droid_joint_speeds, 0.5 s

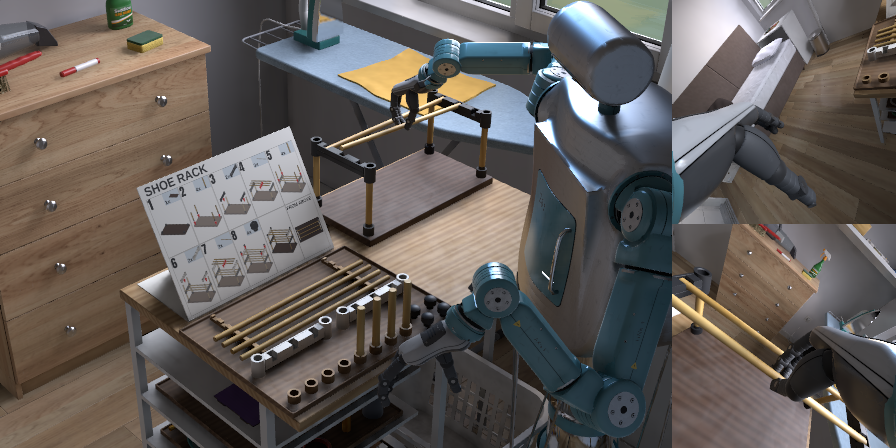R joints 108 124 -108 104 57 -56 50, 237 -696 208, 7 4 -100, 51 -86 0, 7, tips 14 33 124, 23 55 125, 6 56 125. L joints 22 28 3 127 28 -106 15, 443 311 234, 0 0 -100, -100 0 0, 96, tips 15 12 123, 21 -106 124, 4 -106 125. Torso joints 390. Base. Camera 811 1601 1362, -15 -84 -52, -98 17 0

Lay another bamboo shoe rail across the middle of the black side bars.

[-0.02, -0.04, -0.08, 0.01, -0.11, 0.01, 0.09, 1.00, 0.000, 0.000, 0.000, 0.000, 0.000, 0.000, 0.000, 0.000, 0.000, 0.00, 0.00, 0.00, 0.00, 0.00, 0.00, 0.00, 0.00, 0.000, 0.000, 0.000, 0.000, 0.000, 0.000, 0.000, 0.000, 0.000, 0.000, 0.000, 0.000, 0.000]
